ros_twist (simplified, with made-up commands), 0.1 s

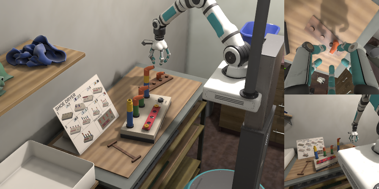R 608 -222 168, -1 0 -100, -48 -87 0, 60, tips 0 -38 147, 37 -12 146, 23 31 147, -22 31 147, -37 -11 147. Base. Camera -364 1903 1370, 39 -75 -53, -89 -46 0

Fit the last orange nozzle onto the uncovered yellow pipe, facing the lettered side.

twist: {linear: {x: 0.028, y: -0.065, z: -0.141}, angular: {x: 0.00, y: 0.00, z: 0.00}}
gripper: {position: 0.061}
thumb: {thumb_x: 0.000, thumb_y: 0.000, thumb_z: 0.000}
index: {index_x: 0.000, index_y: 0.000, index_z: 0.000}
middle: {middle_x: 0.000, middle_y: 0.000, middle_z: 0.000}
ring: {ring_x: 0.000, ring_y: 0.000, ring_z: 0.000}
little: {little_x: 0.000, little_y: 0.000, little_z: 0.000}
cmd_vel: {linear: {x: 0.000, y: 0.000}, angular: {z: 0.00}}
